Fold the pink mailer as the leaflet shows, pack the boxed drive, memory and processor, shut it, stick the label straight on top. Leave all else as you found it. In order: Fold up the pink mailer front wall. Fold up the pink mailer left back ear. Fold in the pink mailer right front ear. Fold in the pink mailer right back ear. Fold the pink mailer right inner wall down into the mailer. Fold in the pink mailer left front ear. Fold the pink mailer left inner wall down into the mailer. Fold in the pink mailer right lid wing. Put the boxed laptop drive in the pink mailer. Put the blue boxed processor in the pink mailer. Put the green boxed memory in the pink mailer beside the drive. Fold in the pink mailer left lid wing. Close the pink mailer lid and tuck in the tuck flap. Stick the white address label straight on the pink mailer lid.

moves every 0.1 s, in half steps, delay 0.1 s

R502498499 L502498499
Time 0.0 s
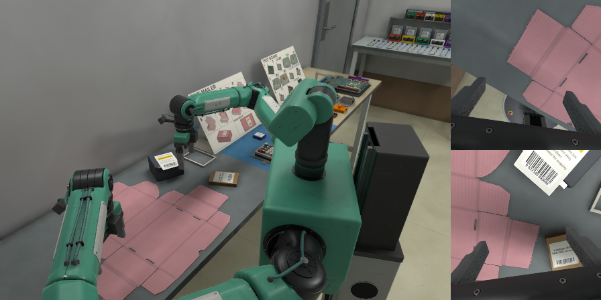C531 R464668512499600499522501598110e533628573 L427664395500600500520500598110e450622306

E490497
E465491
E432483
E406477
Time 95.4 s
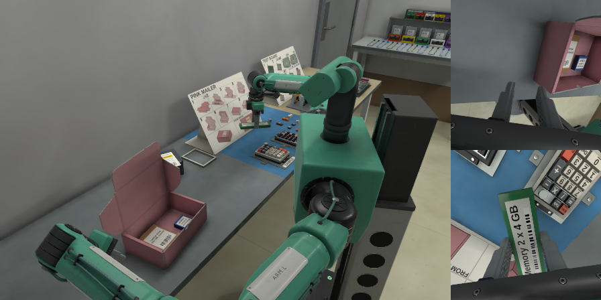C531 R534673590500600501515501401040e622635614 L432673393525584548538446575030e499637322

R458500395498480501500
R457500397497480499500
R457500397497480499500e366510513
R458500395500480500500
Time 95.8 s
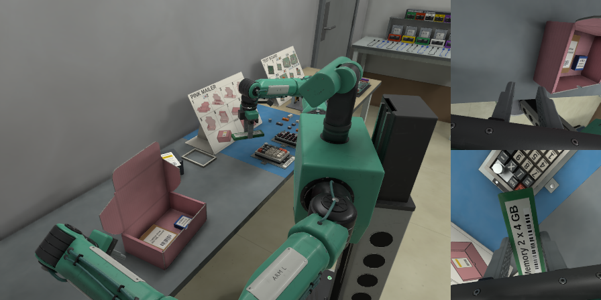C531 R525673566500600501530500405040e597638620 L432673393525584548538446575030e499637322

R461500396500480500500
R461500396498480501500e356498479
R461500396498480501500e358492468
R464500394498480501500e356498455
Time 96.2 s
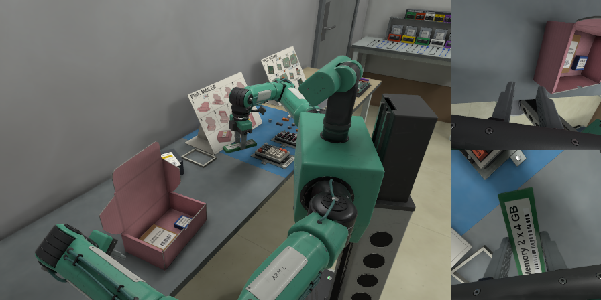C531 R515673543500600500544500410040e565639618 L431673393525584548538446575030e499636322

R470500395500480500500e361502444
R472498394498480501500e372496432
R472498394498480501500
R473498393498480501500
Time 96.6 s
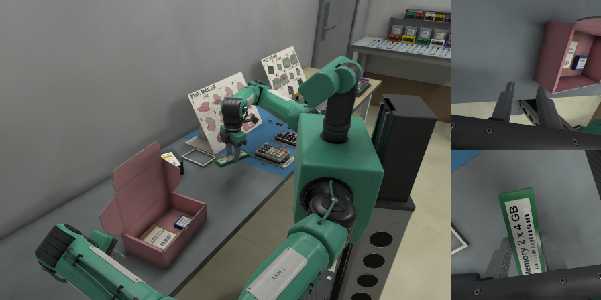C531 R507674520500600500558500418040e534638605 L431673393525584549538446575030e499637322

R473500393498480501500e400484413
R474500394500480500500e410480409
R474500394500480500500e418486403
R470500395498480501500
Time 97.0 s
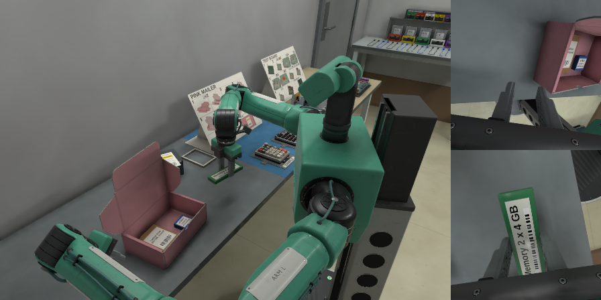C531 R501674496500600501570500428040e511635585 L431673393525584549538446575030e499637322

R467498394498480501500
R461498399498480501500
R451500405498480501500
R439500413498480501500
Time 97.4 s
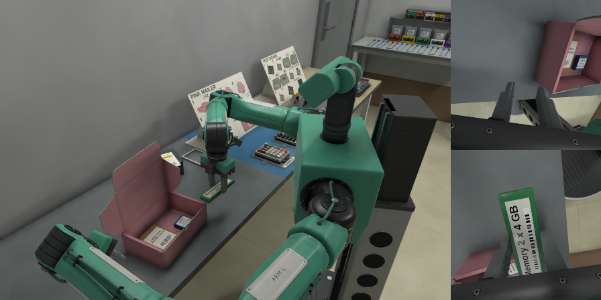C531 R493674472500600501580500440040e496634562 L431673393525584549538446575030e499637322

R427500421498480501500
R417502431498486501500
R411502440498490501500
R416502458
